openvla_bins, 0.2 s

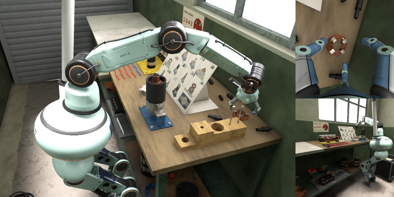R 455 30 1166, 19 48 86, 97 -25 -8, 96, tips 0 -56 147, 48 28 146, -49 28 147. Base. Camera 1509, 0 -84 -55

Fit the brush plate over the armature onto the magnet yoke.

128 132 136 128 128 128 172 128 128 128 128 128 128 128 128 128 128 128 128
